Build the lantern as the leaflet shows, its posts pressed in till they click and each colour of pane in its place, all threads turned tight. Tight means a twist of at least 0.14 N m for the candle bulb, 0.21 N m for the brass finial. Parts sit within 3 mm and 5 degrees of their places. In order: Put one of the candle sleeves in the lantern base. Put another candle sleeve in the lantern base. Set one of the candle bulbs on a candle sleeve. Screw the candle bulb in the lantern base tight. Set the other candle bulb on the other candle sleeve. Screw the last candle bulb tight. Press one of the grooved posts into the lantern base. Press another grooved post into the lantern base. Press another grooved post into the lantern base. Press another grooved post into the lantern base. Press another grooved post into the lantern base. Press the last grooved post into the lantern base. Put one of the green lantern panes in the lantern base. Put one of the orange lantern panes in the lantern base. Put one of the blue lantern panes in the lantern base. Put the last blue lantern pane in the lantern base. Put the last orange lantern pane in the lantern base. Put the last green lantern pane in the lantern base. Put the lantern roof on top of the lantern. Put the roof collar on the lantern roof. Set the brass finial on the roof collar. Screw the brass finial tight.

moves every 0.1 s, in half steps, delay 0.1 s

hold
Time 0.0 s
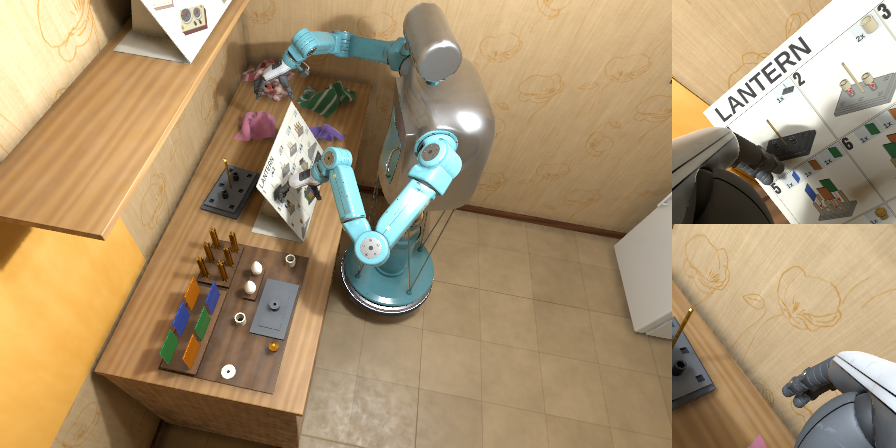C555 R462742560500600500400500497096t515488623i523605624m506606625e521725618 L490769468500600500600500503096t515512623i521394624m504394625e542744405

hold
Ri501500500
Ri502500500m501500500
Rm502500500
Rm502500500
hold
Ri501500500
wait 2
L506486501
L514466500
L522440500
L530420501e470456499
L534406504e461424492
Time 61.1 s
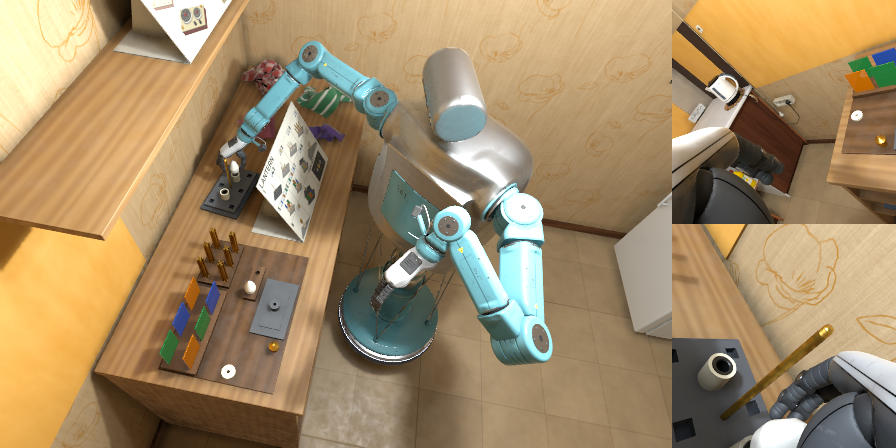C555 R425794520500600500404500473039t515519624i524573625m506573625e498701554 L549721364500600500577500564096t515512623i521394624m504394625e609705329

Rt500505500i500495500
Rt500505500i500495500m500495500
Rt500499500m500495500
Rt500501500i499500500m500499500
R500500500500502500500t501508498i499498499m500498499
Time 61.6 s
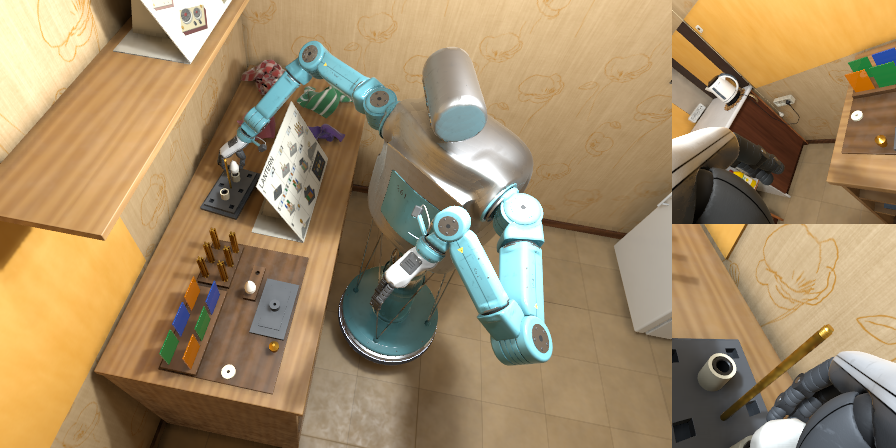C555 R425794520500600500404500473030t515523625i524567625m506567626e498701554 L549721364500600500577500564096t515512623i521394624m504394625e609705329

R502502500500506500500t501515497i499495499m500496498
R502502500500524500500t502517495i499493498m500493497
R500500500500548500500t502515496
R498500500500572500500t502515496i499492498m500491497
R498500500500590500500
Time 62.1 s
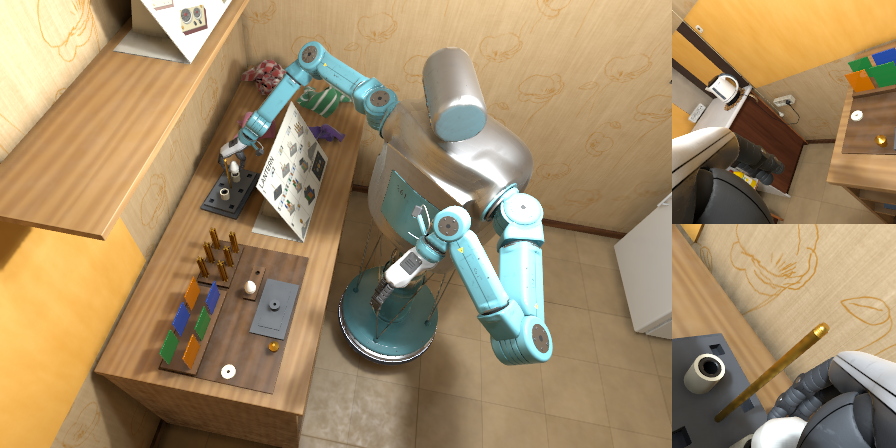C555 R426795520500600500400500496027t515526624i524568625m507568625e498701553 L549721364500600500577500564096t515512623i521394624m504394625e609705329

R498500500500602500500
R498500500500606500500
R498500500502606500500e446514438
R498500502502606500500
R498500502502600500500
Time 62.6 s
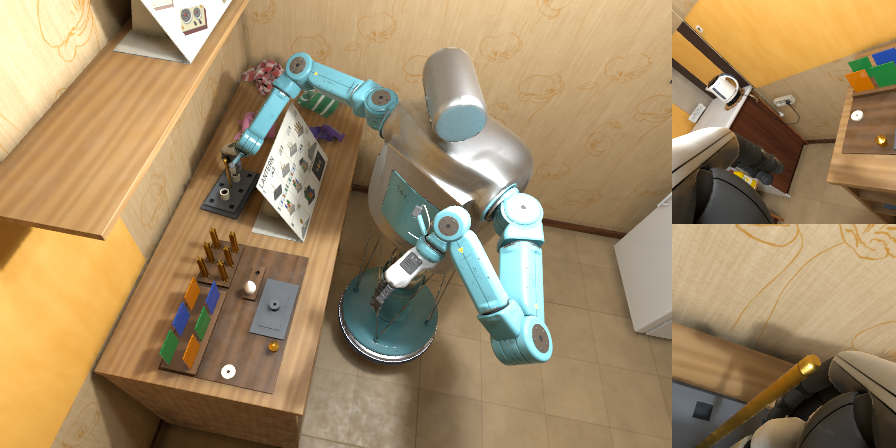C555 R425795520500600500435500576027t515525624i524567625m507567625e488705543 L549721364500600500577500564096t515512623i521394624m504394625e609705329

R500500502500590498500
R500500500500562498500
R500500500500530500500
hold
hold
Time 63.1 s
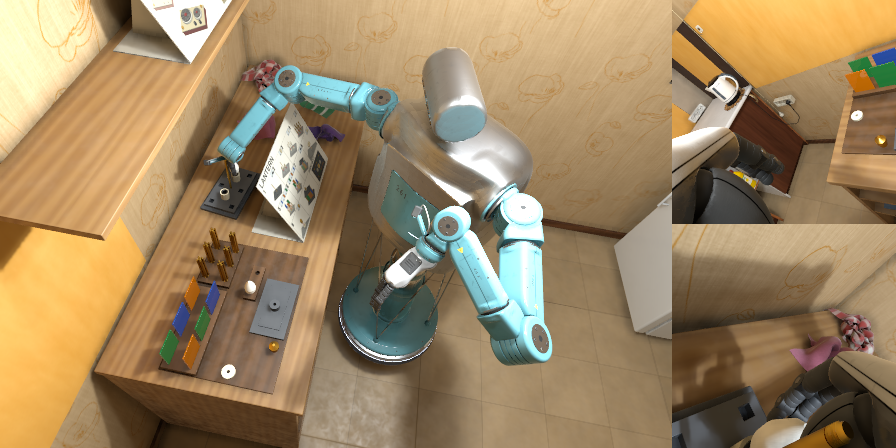C555 R425795520500600500485500599027t515525624i524566625m507567625e480709531 L549721364500600500577500564096t515512623i521394624m504394625e609705329

hold
Rt501511498i499496499m499496499
Rt500503500i500499500m500499500
Rt500499500i500501500m500501500
R500500500500494498500t500499500i500501500m500501500
R500500500500470498500t500498500i500502500m500502500
R500500500500442500500t500498500i500503500m500503500
R500500500500418500500t500496500i500504500m500504500
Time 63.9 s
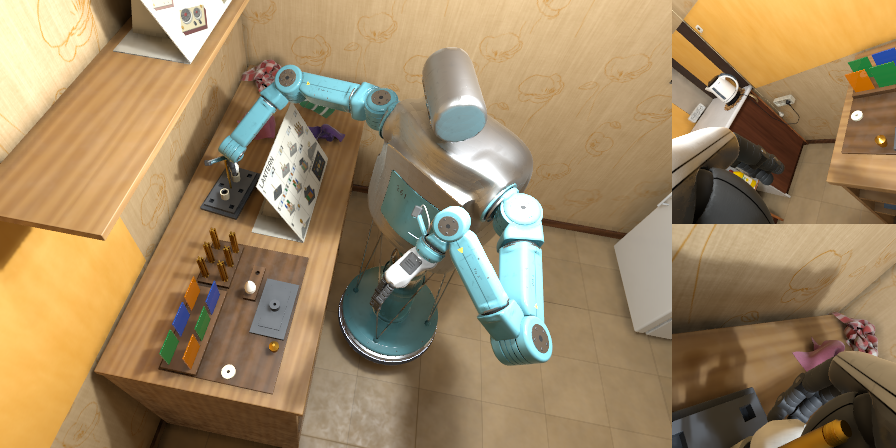C555 R425795520500600500477500597031t514522625i524568625m507569625e481708532 L549721364500600500577500564096t515512623i521394624m504394625e609705329

R502500500500404500500t500497500
R502500500500396500500t500499500i500502500m500502500
R502500500498394500500i500502500
R502500500498394500500t501500500m500501500
R502500500498398500500
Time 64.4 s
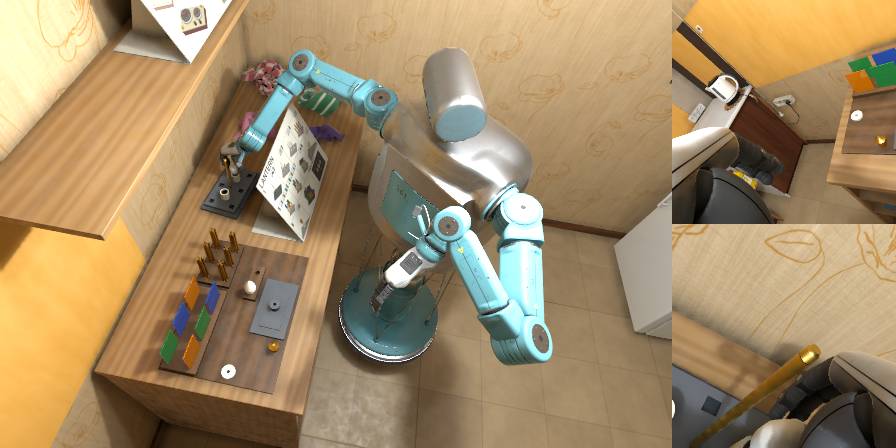C555 R425795520501600500412500547038t514519624i524573625m507573625e492704548 L549721364500600500577500564096t515512623i521394624m504394625e609705328

R502500500498412500500
R500500500498428500500
R498500500498446502500
R498500502498470502500
hold
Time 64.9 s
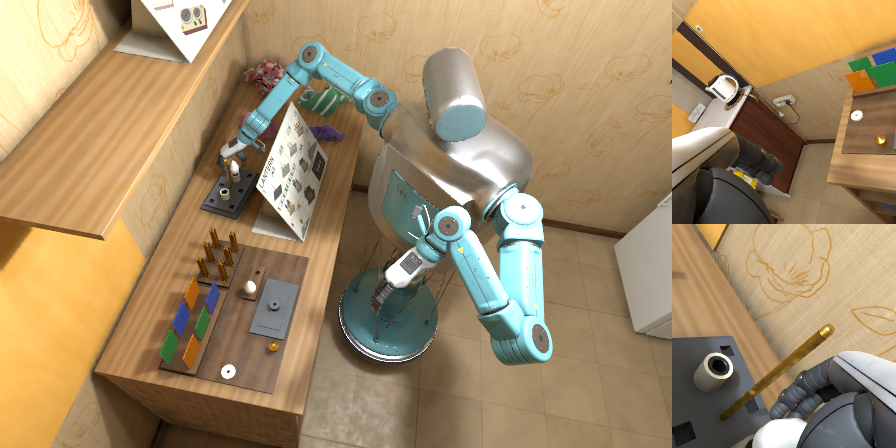C555 R426795520500600500403500477039t515520624i524574625m507574625e498701553 L549721364500600500577500564096t515512623i521394624m504394625e609705328

hold
R500500500
Rt500502500i500499500m500498500
Rt500506500i500495500m500495500
Rm500495500
Rt500505500i500495500m500495500
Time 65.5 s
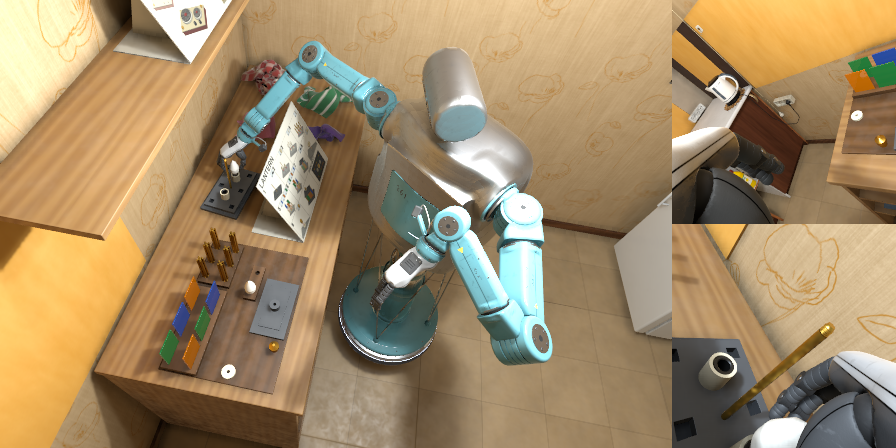C555 R426795520500600500404500473033t515523625i524571625m507570625e498701554 L549721364500600500577500564096t515512623i521394624m504394625e609705329

Rt500499500i500495500m500495500
R500500500500502500500t500501500i499500500m500499500
R500500500t500507499i499499500m500497499
Rt501514497i499496499m500495498
R500500500500502500500t501517495i500493498m499493497
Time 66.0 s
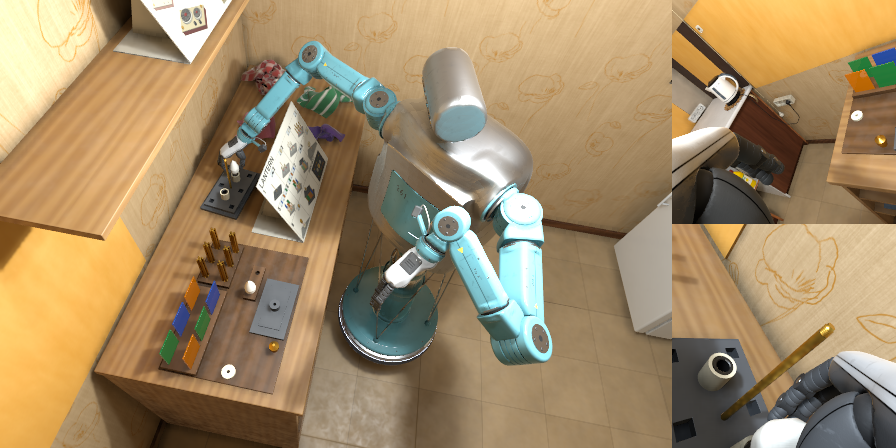C555 R426795520500600500404500473029t515524625i523568626m507568626e498701554 L549721364500600500577500564096t515512623i521394624m504394625e609705329

R500500500502520500500m499492497
R500500500502544500500t501516496i499492498m500491497
R498500500500568500500m500491497
R498500500500588500500
R498500500500600500500
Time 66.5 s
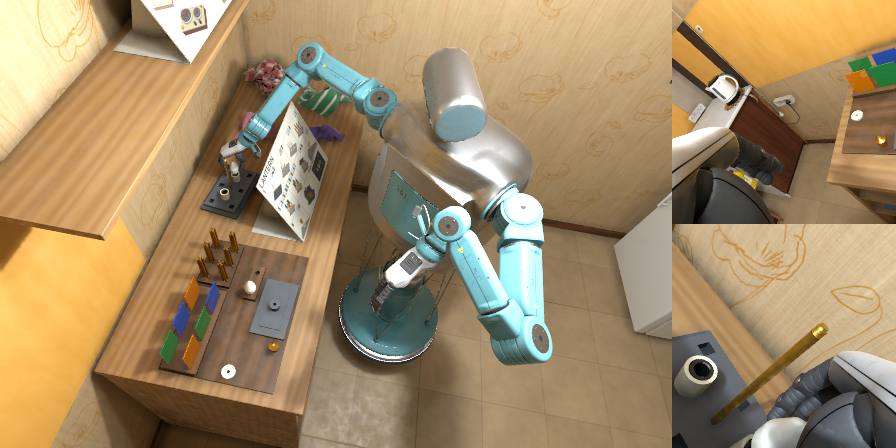C555 R426795520500600500400500509027t515526624i524567625m507567625e497702553 L549721364500600500577500564096t515512623i521394624m504394625e609705329

R498500502500604500500
R500500502500606500500
R500500502500606500500e450520436
R500500502502602500500
R500500502502592498500
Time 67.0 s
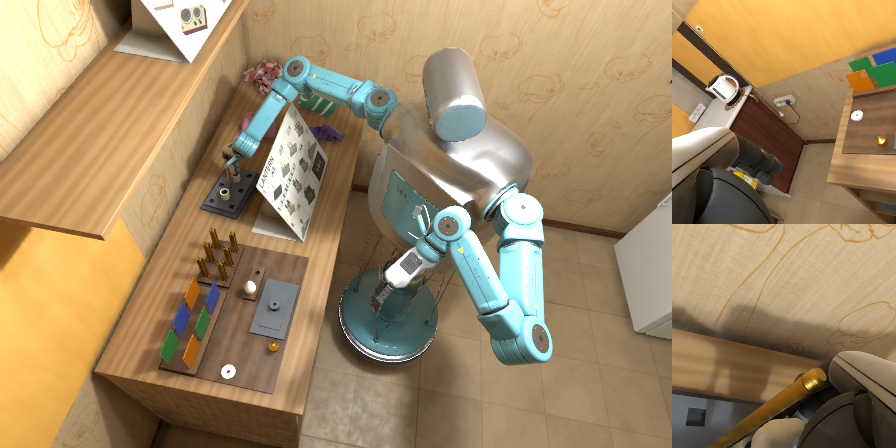C555 R425795520500600499448500585027t515525624i524567625m506567625e487707541 L549721364500600500577500564096t515512623i521394624m504394625e609705329

R502500500500568498500
R502500500500534500500
Rt503517495
hold
hold
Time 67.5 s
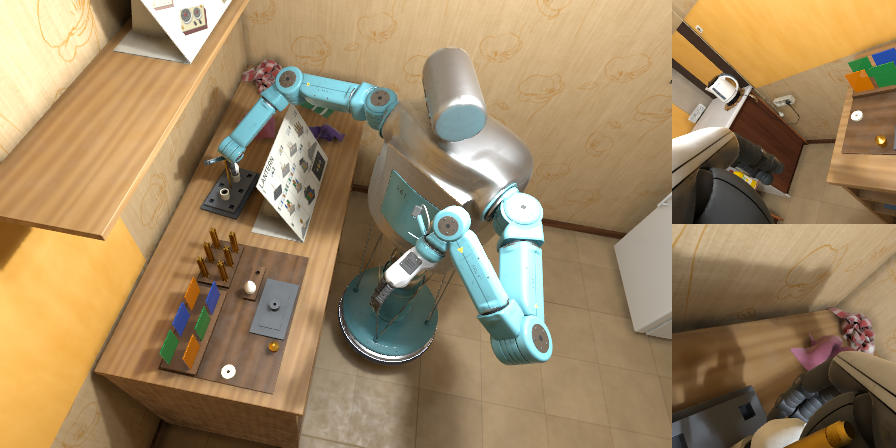C555 R425795520500600500485500599026t515525624i524567625m506567625e481710531 L549721364500600500577500564096t515512623i521394624m504394625e609705329

Rt501513497i499495499m500494498
Rt500504499i500498499m500498499
Rt500499500i500501500m500501500
R500498500500496500500t500499500i500501500m500501500
R500498500500472500500t500499500i500502500m500502500
R500500500500442500500t500498500i500502500m500502500
R500500500500418500500t500496500i500505500m500505500
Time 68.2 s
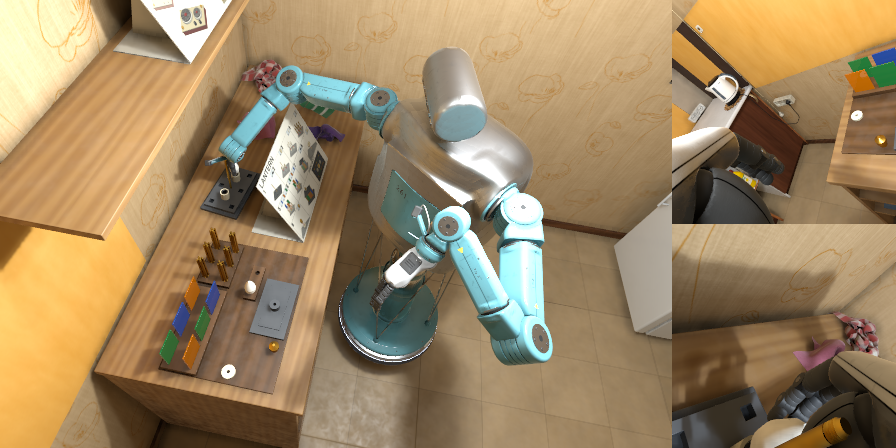C555 R425795520500600500477500597031t516523624i524569625m506569625e482709533 L549721364500600500577500564096t515512623i521394624m504394625e609705329

R500500500500404500500t499496500
R500500500500396500500t499498500
R500500500500394500500
R502500500498394500500
R502500500498398500500
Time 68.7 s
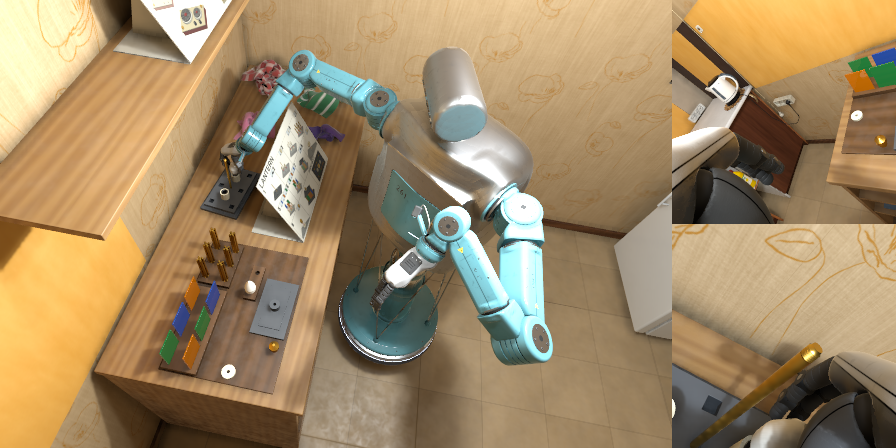C555 R425795520500600501412500548039t515519624i524574625m506574625e492704547 L549721364500600500577500564096t515512623i521394624m504394625e609705329

R500498500498412500500
R500500500498428500500
R500500500498446502500
R498498500498470502500
hold
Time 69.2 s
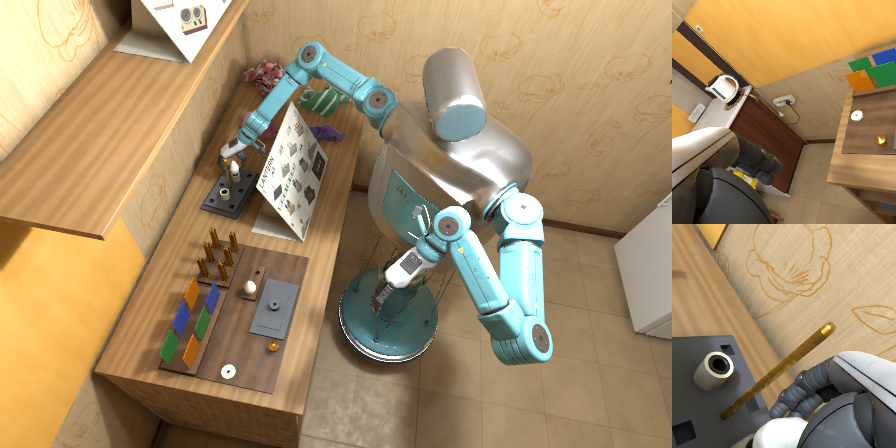C555 R426795520500600500403500477039t515519624i524574625m506574625e498701553 L549721364500600500577500564096t515512623i521394624m504394625e609705329

hold
hold
Rt500506500i500496500m500495500
Ri500495500
Rt500506500m500495500
Rt500502500i500495500m500494500
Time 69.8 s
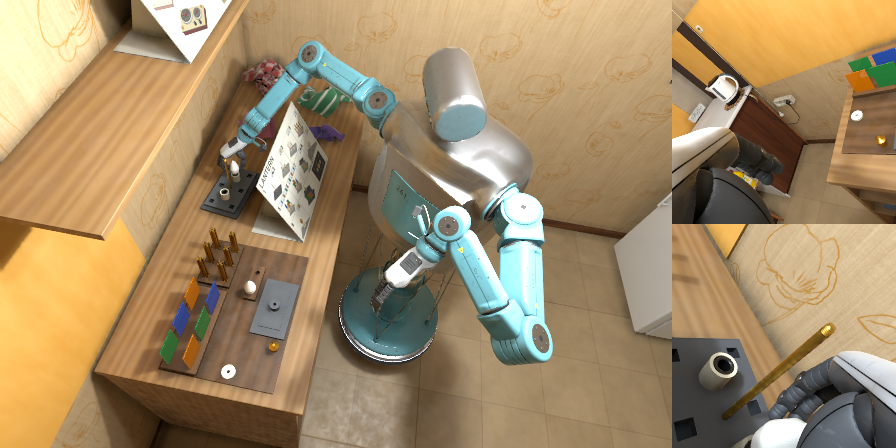C555 R426795520500600500404500473032t515523624i524570625m506570626e498701553 L549721364500600500577500564096t515512623i521394624m504394625e609705329

Rt500499500i500495500m500499500
R500500500500502500500i500498500
Rt501508498m500496498
R502500500502504500500t501514497i499497499m500493498
R502502500502524500500i499496499
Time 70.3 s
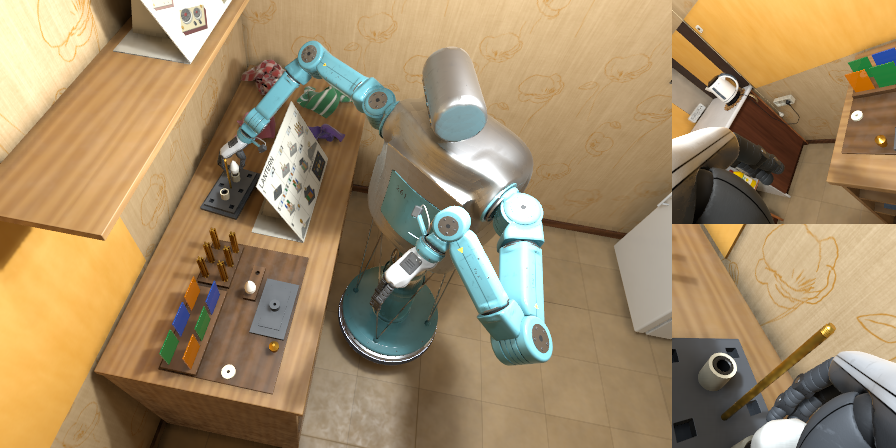C555 R426795520500600500404500474029t515524624i524568626m506568626e498701553 L549721364500600500577500564096t515512623i521394624m504394625e609705329

R500500500500548500500i499495499
R498500500500572500500
R498500500500592500500t502512497i499494498m499492497
R498500502500602500500t502513497
R498500502500604500500t502515496i499494498m500492497
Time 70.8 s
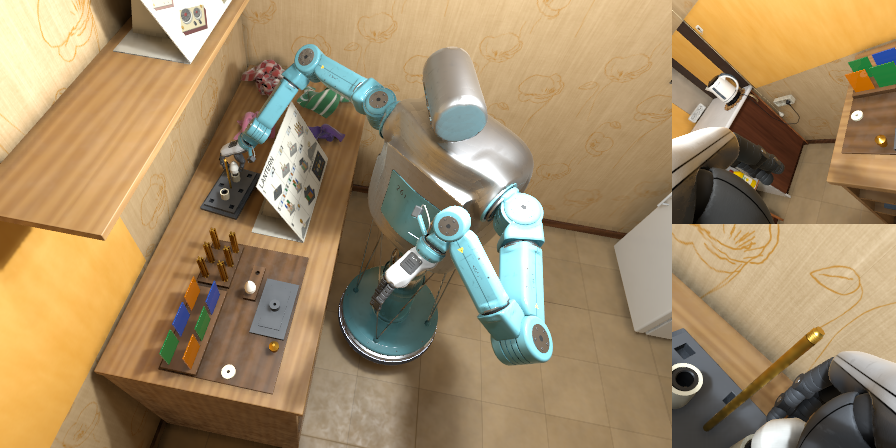C555 R425795520500600500405500530027t515525624i524567625m506568625e495702551 L549721364500600500577500564096t515512623i521394624m504394625e609705329

R500500502500606500500t502516496i499494498m500492497
R500500502502606500500e452522436
R500500502502600500500
R500500502502590500500t501516496
R500500502500562500500
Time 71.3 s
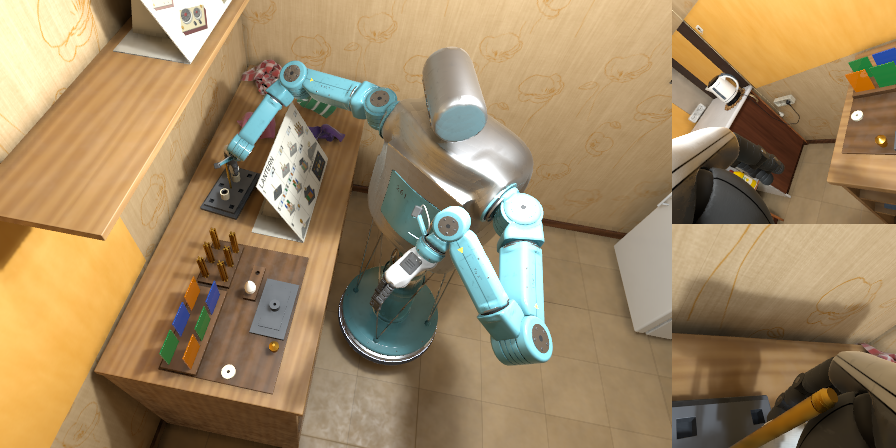C555 R425795520500600500466500594027t515525624i524567625m506567625e484708537 L549721364500600500577500564096t515512623i521394624m504394625e609705329

R500500502500528498500
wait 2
Rt501515497m500493498
Rt501507499i500498500m500497499
Rt500499500i500501500m500501500
R500500500502494500500i500501500
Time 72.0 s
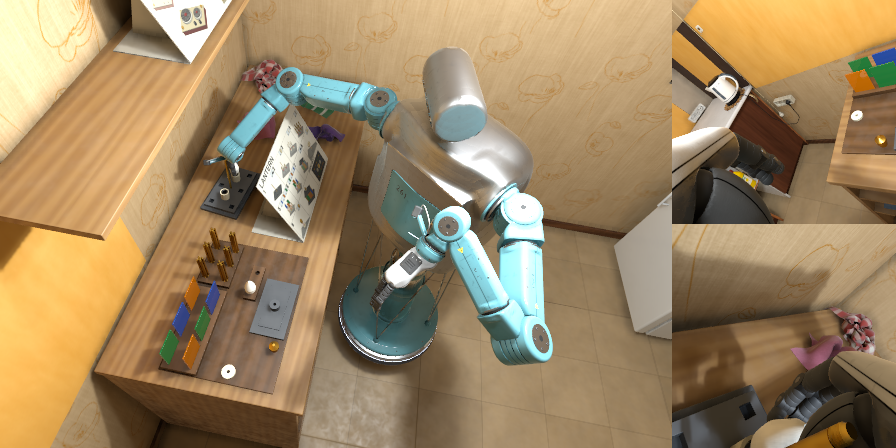C555 R425795520500600499485501599028t515524625i524567625m506568625e481711531 L549721364500600500577500564096t515512623i521394624m504394625e609705329

R500500500500470500500t500499500i500502500m500502500
R500500500500442500500t500499500i500503500m500502500
R502500500500418500500t500497500i500504500m500504500
R502500500500404500500t500496500i500502500
R500500500500396500500t500497500i500501500m500503500
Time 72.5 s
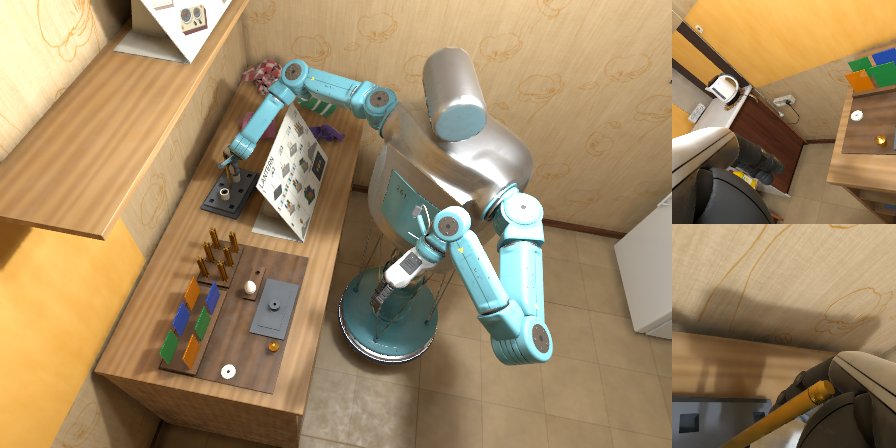C555 R425795520500600500443500582035t515521625i524571625m506571625e485708538 L549721364500600500577500564096t515512623i521394624m504394625e609705329

R500500498498394500500t500499500i500501500
R502500498498394500500i500502500
R502498498498398500500
R500498500498412502500
R500500502498426500500
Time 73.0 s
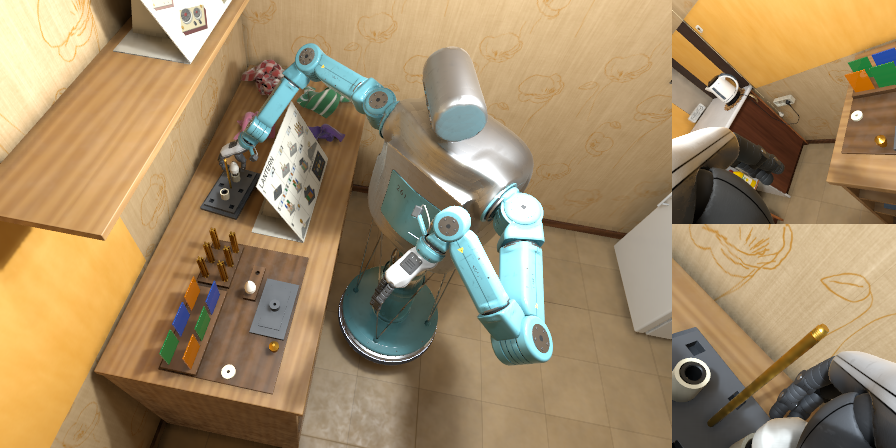C555 R426795520501600501401501513039t515519625i524573625m506574625e496702551 L549721364500600500577500564096t515512623i521394624m504394625e609705329

R500500500498444500500
R498498500498470502500
R498498500
hold
hold
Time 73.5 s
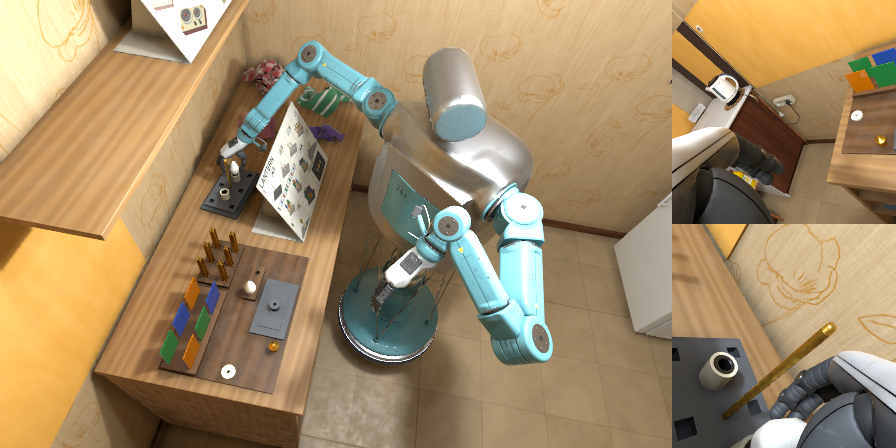C555 R426795520500600500404500473039t515519625i524573625m506574625e498701553 L549721364500600500577500564096t515512623i521394624m504394625e609705329

Rt500503500m500498500
Rt500506500i500496501m500495500
Rt500506500m500495500
Rt500505500i500495500m500495500
R500500500500502500500t500500499i500493500m500495500
Ri500494500m500499500
Rt500504499i499499499m500498499
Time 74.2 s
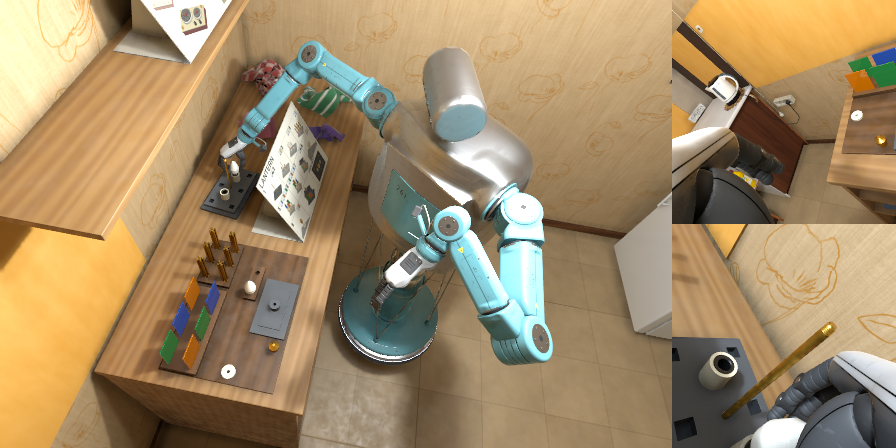C555 R426795520500600500404500473030t515524625i524569626m506569626e498701553 L549721364500600500577500564096t515512623i521394624m504394625e609705329

R502500500500504500500t501511498i499498498m500496498
R502502500500524500500t501517497i499495498m500493498
R500500500500548500500t501512498m500494498
R498500500500572500500t501511498
R498500500500592500500t502513497i499493498m499492497
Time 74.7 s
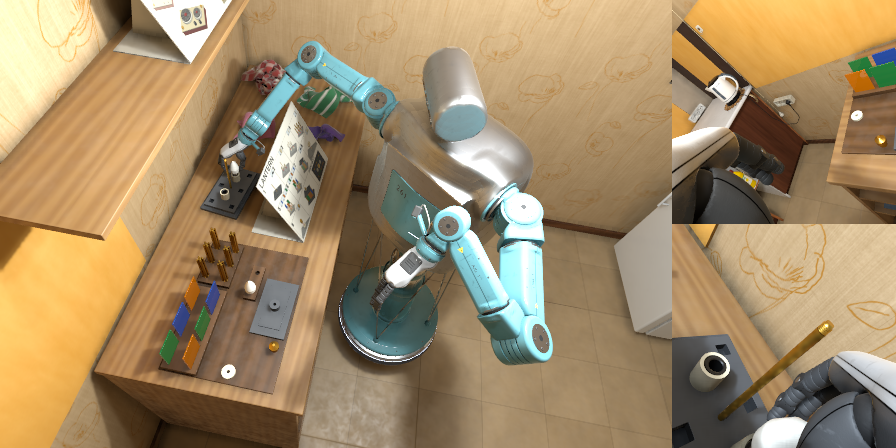C555 R426795520500600500401500490027t515526624i524568625m507568626e497701553 L549721364500600500577500564096t515512623i521394624m504394625e609705329

R498500500500602500500t502515496i499493498
R498500502502604500500t502516496i498492498m499492497
R498500502502606500500
R500500502500606500500e452526436
R500500502500600500500
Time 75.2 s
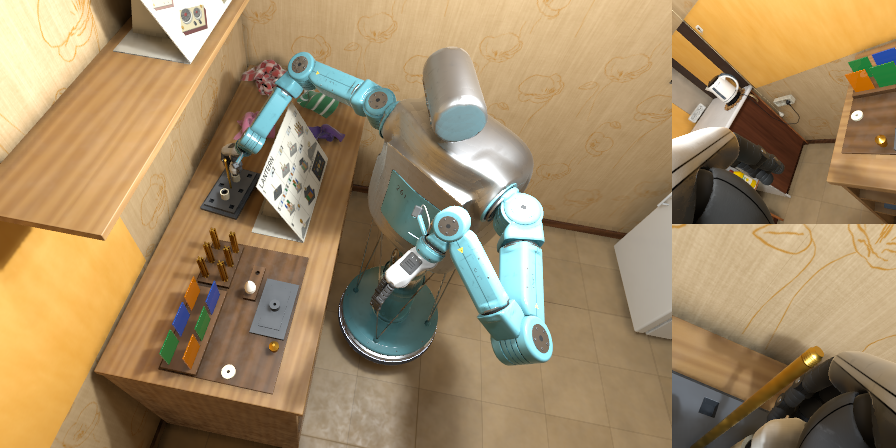C555 R425795520500600500422500563027t515526624i524567625m506568625e489707544 L549721364500600500577500564096t515512623i521394624m504394625e609705329

R500500502502590498500
R502500502502562498500
R502500502500528500500
R500500500500506500500
hold
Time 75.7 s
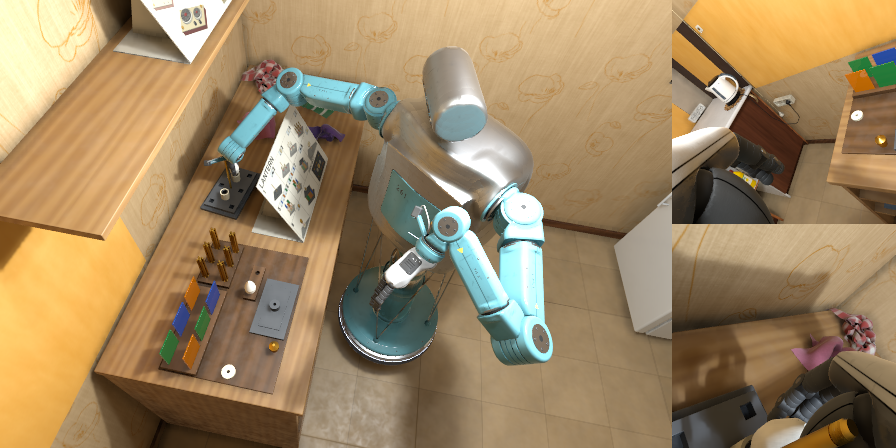C555 R425795520500600499485501599027t515525624i523567625m506567625e482711532 L549721364500600500577500564096t515512623i521394624m504394625e610705329

hold
Rt501511498i500495499m500495499
Rt500502500i500499500m500499500
Rt500499500i500501500m500501500
R500500500500494500500t500499500i500502500m500501500
R500500500500470500500t500499500i500502500m500502500
R500500500500442500500t500498500i500503500m500503500
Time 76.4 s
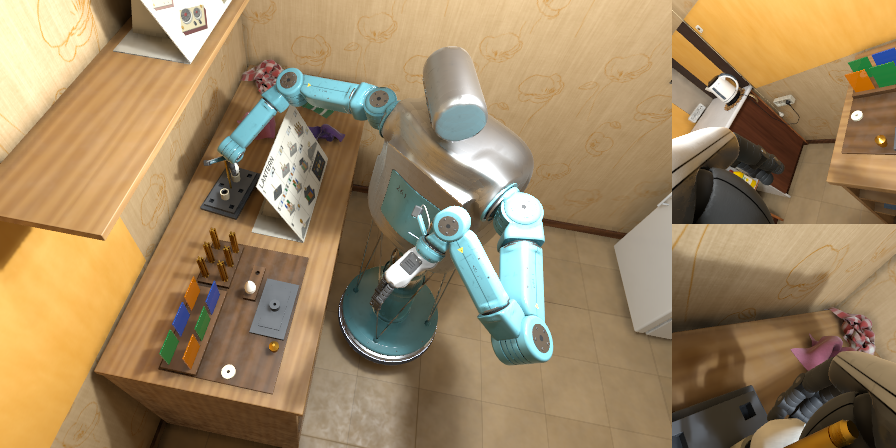C555 R425795520500600500484500599030t515524625i524568625m506568625e482711532 L549721364500600500577500564096t515512623i521394624m504394625e610705329

R500500502500418500500t500496500i500504500m500504500
R500500500500404500500m500504500
R502500500500398500500i500502500
R502500498500396500500i500501500
R502500500498394500500
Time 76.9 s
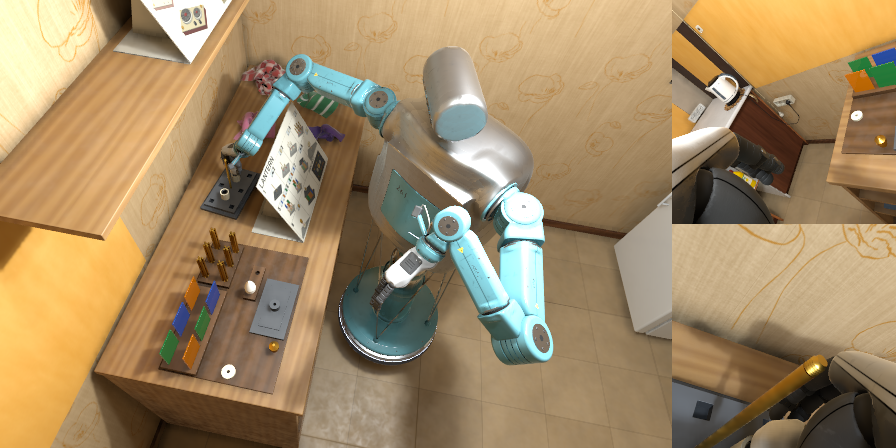C555 R425795520500600500423500564039t515520625i524573625m506574625e490706545 L549721364500600500577500564096t515512623i521394624m504394625e610705329

R500500500498396500500
R500498502498412502500
R500498500498428500500
R500498500498446500500m501500500
R498498500498470502500
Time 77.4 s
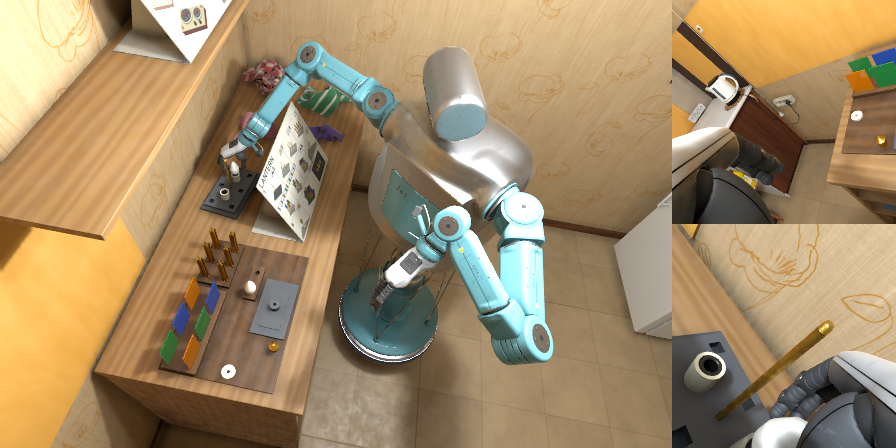C555 R426795520501600500401501486039t515519625i524573625m506574625e497701553 L549721364500600500577500564096t515512623i521394624m504394625e610705329

hold
hold
hold
Rt500506500i500496500m500495500
Ri500495500
Rt500506500i500495500m500494500
